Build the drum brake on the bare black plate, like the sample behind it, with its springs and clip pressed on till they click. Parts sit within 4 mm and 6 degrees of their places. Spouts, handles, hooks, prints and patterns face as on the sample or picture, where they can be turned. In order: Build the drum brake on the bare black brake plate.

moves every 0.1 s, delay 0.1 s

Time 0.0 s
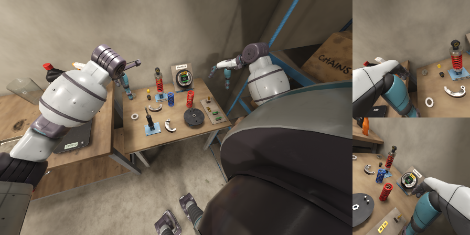C555 R572626408500600500441500581119t521486652i530630654m506630655e624623296 L428613375500600500559500419119t521513652i530370654m506370654e382594262

hold
R499501500500501500500
R494504500499503500500
R486508500499507499500
R477511500499511498500e496502502
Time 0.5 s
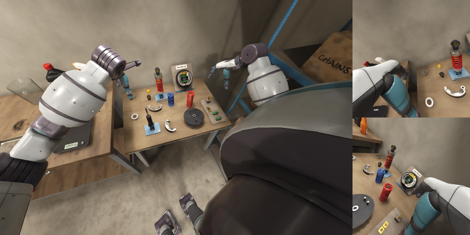C555 R569628408500600498445502584119t521486652i530630654m506630655e622624296 L428613375499600500559500419119t521513652i530370654m506370654e382594262

R470514499499514499500e497502502
R468513499500515500500e495503502
R469513498502515500500e494505502
R473508498503512501500e495504501
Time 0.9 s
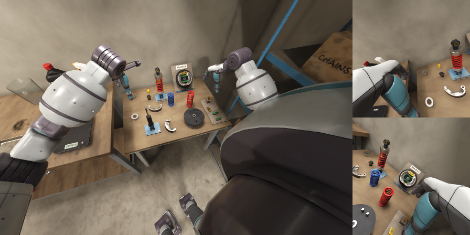C555 R558633408501600497462503592119t521486652i530630654m506630655e621625297 L428614375500600500559500419119t521513652i530370654m506370654e382594262

R481507498502508501500e496503500
R490502499501504501500e498501500
hold
R500501499500500500500
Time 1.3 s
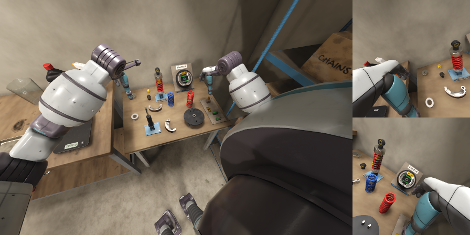C555 R551635407501600500472501596119t521486652i530630654m506630655e619626298 L428613375499600500559500419119t521513652i530370654m506370654e382594262

hold
hold
L500499499
L504496496501503500500e494494497
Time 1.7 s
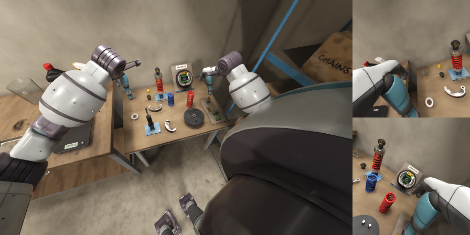C555 R551635407501600500472500596119t521486652i530630654m506630655e619626297 L428613375500600500559500419119t521513652i530370654m506370654e382594262

L509489488501508500500e485485493
R500500500 L515483478501512501500e476475489
L520482468501515501500e470468485
L522485460500516500500e468465481
